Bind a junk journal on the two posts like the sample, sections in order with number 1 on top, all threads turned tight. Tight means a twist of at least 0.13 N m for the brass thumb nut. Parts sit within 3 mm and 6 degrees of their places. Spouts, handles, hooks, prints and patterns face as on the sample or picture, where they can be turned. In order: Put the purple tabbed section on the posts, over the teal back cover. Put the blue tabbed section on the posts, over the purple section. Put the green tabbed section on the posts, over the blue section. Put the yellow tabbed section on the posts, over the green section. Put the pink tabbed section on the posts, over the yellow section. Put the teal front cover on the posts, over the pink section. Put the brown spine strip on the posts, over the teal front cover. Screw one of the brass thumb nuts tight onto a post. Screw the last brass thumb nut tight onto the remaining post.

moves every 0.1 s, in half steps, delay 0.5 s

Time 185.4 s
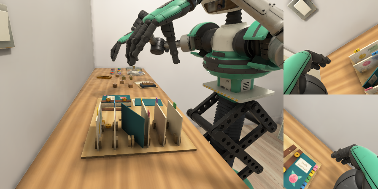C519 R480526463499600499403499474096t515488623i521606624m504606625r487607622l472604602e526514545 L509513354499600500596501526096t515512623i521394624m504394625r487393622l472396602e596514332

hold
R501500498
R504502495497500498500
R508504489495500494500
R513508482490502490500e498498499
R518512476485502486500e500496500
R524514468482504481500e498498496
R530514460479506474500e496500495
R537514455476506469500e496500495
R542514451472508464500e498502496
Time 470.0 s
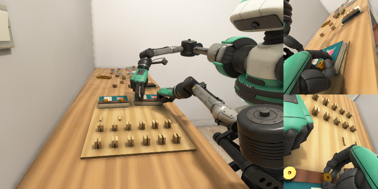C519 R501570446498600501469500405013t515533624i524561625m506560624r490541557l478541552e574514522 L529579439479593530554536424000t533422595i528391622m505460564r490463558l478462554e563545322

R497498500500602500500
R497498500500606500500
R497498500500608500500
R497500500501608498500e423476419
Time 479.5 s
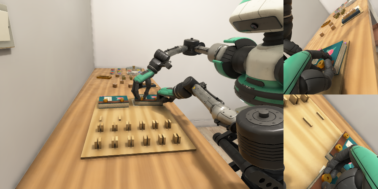C519 R501570446497600500407498462013t515531624i523560625m506559624r490543556l478542552e576513524 L529579439479593530554536424000t533422595i529390622m505460564r490463558l478462554e563545322

Rt502513496i499494498
Rt503511497i499495499m500497499
R499500502501502498500t503508498i499496499m500498499
R499502502500536497500i500497499 Li500506502
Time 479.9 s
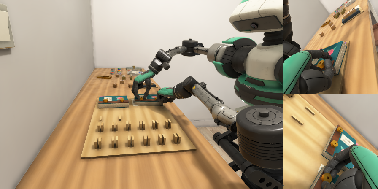C519 R501570446499600500401499489013t516532624i523560625m506559624r490543556l478542551e573514522 L529579439479593529554536424000t533422595i529391621m505460564r490463558l478462554e563545322

R498502499498576499500t502506499l500500501
R498500499500566500500m500498500r500500501
Rt502509498i499496499
R500500500500506500500t504510498m500496499 Li499506502
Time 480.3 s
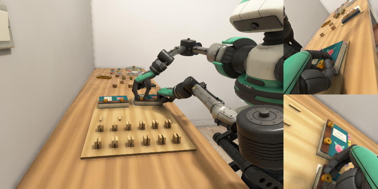C519 R501570446497600500400497502013t515531624i523560625m506559624r490543556l478542551e570513520 L529579439479593530554536424000t533422595i529390622m505460564r490463558l478462554e563545322

Rt504509498i499497499r500500499
R499502502t503504499i499499499m500498499r500499500
R499502502500502500500t502504499r500499501l501499501 Li500507502
R499502502500536500500t502504499i500499500r500499503l501499502e477490475
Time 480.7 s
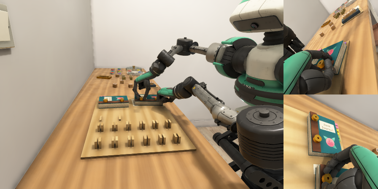C519 R501570446498600500408498538014t515530625i524560625m506560625r490543556l478542551e563512514 L529579439479593530554536424000t533422595i529390622m505460564r490463558l478462554e563545322

R500502500498576499500t502507498i500497499l501499502
R500500500501566498500t502510497i499495499m499496499r500500501l500500501 Li500507502
R498500499501530498500t503511497m499496498r500501498l500501499
Rt504512497i499494499m500495498l500501498
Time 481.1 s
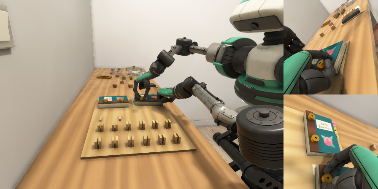C519 R501570446498600500409498541014t515531625i524560625m507560625r490543557l478542552e562512513 L529579439479593529554536424000t533422595i528390621m505460564r490463558l478462554e563545322

Rt504510497i499495498m500496498r500501498
R500500500500502500500r500501498 Li499507502
R500502500500528500500t504509498l500500499
R499500502500560500500t504510497e471494458
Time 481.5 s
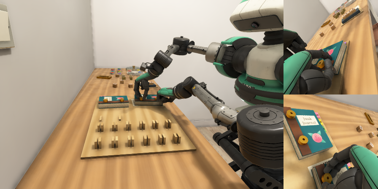C519 R501570446498600500430499571014t514531624i524561625m506560625r490542559l479540554e556511506 L529579439479593529554536424000t533422595i529390621m505460564r490463558l478462554e563544322

R497500500500552500500t504514496i499492498m500495498 Li499508503
Rt505516496m500494498
Rt504512497i499495498m500495498
Rt504511497e500492497 Li500508503
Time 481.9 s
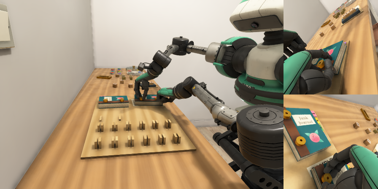C519 R501570446498600500433499574014t515531624i524560625m506560625r490543557l478541552e555511505 L529579439479593529554536424000t533422595i529390621m505460564r490463558l478462554e563544322

Rt504510497m500496498 Li500508503
R500500500
Rt503509498i499496499m500497499
Rt501503500i500498500m500498500 L500510500
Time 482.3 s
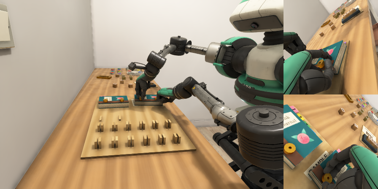C519 R501570446498600500458499591013t515532624i524560625m506560625r490543556l478541551e551511499 L529579439479593529554536424000t533422595i529390621m505460564r490463558l478462554e563545322

R499500502500498500500t500499500i500500499m499500500 L500514500
R499500502500464500500t500499500i500501500m500501500
R498500499500420500500t500499500i500502500m500502500
R500500500500396500500t500498500i500502500m500503500e557498571 Li499509503
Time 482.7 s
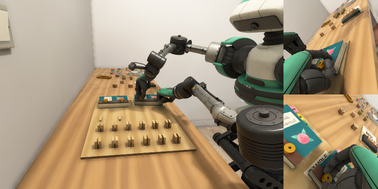C519 R501570446498600500458499591013t515531624i524560625m506560625r490543556l478541551e551510498 L529579439479593529554536424000t533422595i529390621m505460564r490463558l478462554e563545322

R500500500500392500500t500496500i500504500m500505500
R501498498500392500500t500495500i500505501m500506500r500500503l501498503
R500500500500392500500i500505500r500498506l501498505
R499500502500396500500t500499499i500503500r500496505l500499504e569516555
R500502503500400500500r500498505l500500502
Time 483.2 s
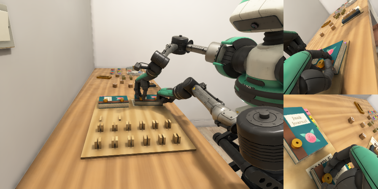C519 R501570446498600500434499575017t515529625i524562625m506562625r490543556l478541551e555510504 L529579439479593530554537424000t533422595i529389621m505460564r490463558l478462554e563545322

R500500500499406502500r500499504l500500502 Li500510503
R499498502497414500500r500501503
R498500503498416499500r500500502l500500502
R498500503498416499500e486498492
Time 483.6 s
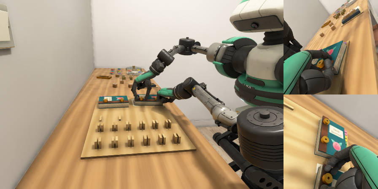C519 R501570446499600501400499504028t515525625i524567625m506568625r490542559l479540554e569513519 L529579439479593530554537424000t533422595i529390621m505460564r490463558l478462554e563545322

R497500500500414500500l501500502
R497500500500408500500
R499502502501400498500
R500500500500394500500
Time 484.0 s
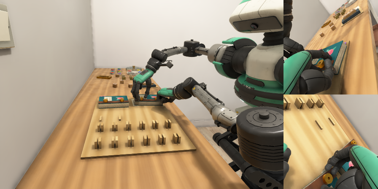C519 R502570446498600501422499438028t515525624i524568625m506568625r490540565l478539557e577515525 L529579439479593530554537424000t533422595i529390621m505460564r490463558l478462554e563545322

R500500497500390500500
R498502499497410498500
R497502500494454495500
R498502503494486495500 Li499510503
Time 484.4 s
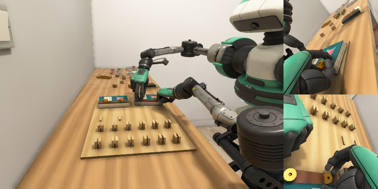C519 R502570446498600501467501406028t515525624i524568625m506568625r490540566l479539559e572516521 L529579439479593530554537424000t533422595i529390621m505460564r490463558l478462554e563545322

hold
hold
hold
hold
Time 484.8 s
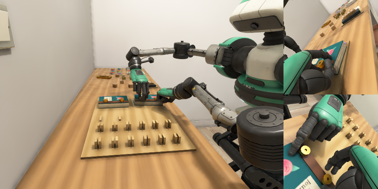C519 R502570446498600500542501409028t515525624i524568625m506568625r490540566l479539559e558518510 L529579439479593530554537424000t533422595i529390621m505460564r490463558l478462554e563545322

R498502503t500501500i500499500m500498500
R499504504t500503500i500496500m500496500
Rm500496500
R499502502t500503500i500496500m500495500
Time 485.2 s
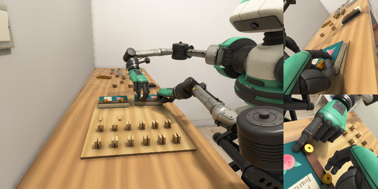C519 R502570446500600496553496415028t515525624i524568625m506568625r490540566l479539559e557519508 L529579439479593530554537424000t533422595i529390621m505460564r490463558l478462554e563545322

Rt500503500i500496500m500496500
Ri500496500m500495500
Rt500503500i500496500m500501500
Ri499500500
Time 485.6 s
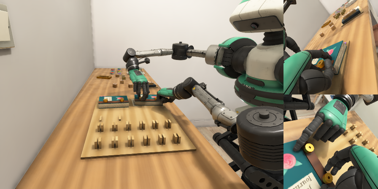C519 R501571447500600496553497415024t515527624i524566625m506566625r490540566l479539559e557519508 L529579439479593530554537424000t533422595i529390621m505460564r490463558l478462554e563545322

Rt500503501
Rt500505499i499496499m500496499
Rt501514495i499490497m500490496r500500498l500500498
Rt501517494i498488497m500490496r500500497
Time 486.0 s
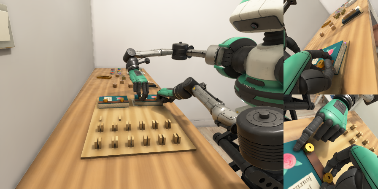C519 R501571446500600496553497415016t515530624i524561625m506562626r490540566l479539559e557519508 L529579439479593530554537424000t533422595i529390621m505460564r490463558l478462554e563545322

Rt502520493i498488496m500489496l501500497
Rt502523491i497487495m499488495r500500497 L501512498i499511504
Rt502525489i497486494m499487494r500500497l501500498
Rr500500497l500500498
R497500500498508499500t503530486i497484493m500484492r500500497l500500498
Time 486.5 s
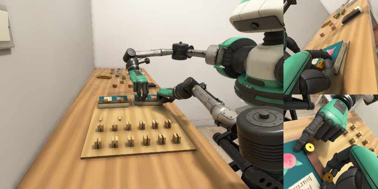C519 R501571447500600496553497415013t516533624i524560625m506561625r490540564l479539558e557519508 L529579439479593530554537424000t533422595i529390621m505460564r490463558l478462554e563545322

R497500500498524499500t504533483i497482492m500483491r500500497l500500498
R498498499500534500500t504535482i497481491m500482490l500501498
R498498499500538500500r499501498l500501498
R498498499499538502500t506534482i496482492m499481490
R498500499499538502500i496483493m498480490r500501499l500501499 Li500511503
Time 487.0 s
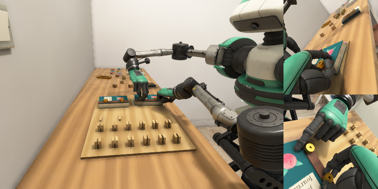C519 R502571447500600496553497415011t515534623i523559625m505561625r491540561l479540555e557519508 L529579439479593530554537424000t533422595i529390621m505460564r490463558l478462554e563545322

R497498500500530500500e521494519
R496498499t510535482r500502499l500501499
Li500511503
Rt512535482i494486494m498479489
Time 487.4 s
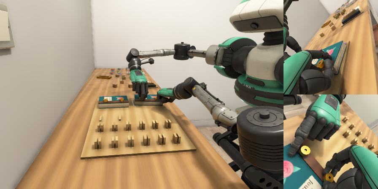C519 R502571447500600496537496407010t513534623i525558624m507561625r491540558l479540553e561519513 L529579439479593530554537424000t533422595i528390621m505460564r490463558l478462554e563545322

hold
R498500499500506500500t512535482i494483492m500481490r499501500
R498500499500516500500i496480491m504487493
R498500499500522500500
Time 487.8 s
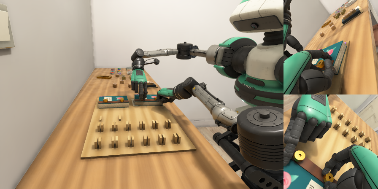C519 R502571447499600496514496401009t510534623i526556624m507562625r490541557l478541551e565519517 L529579439479593530554537424000t533422595i529390621m505460564r490463558l478462554e563545322

R500500500500522500500
R503500500500518500500
Ri490480490m498486492
hold
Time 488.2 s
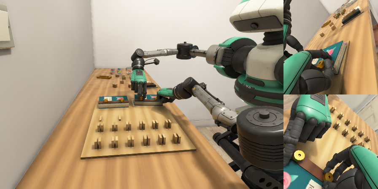C519 R502571447499600495512496401008t514534623i523560625m501556623r490543556l478542551e566519517 L529579439479593530554537424000t533422595i529390621m505460564r490463558l478462554e563545322

Li499511504
hold
R500500500500506500500
R500500500500518500500
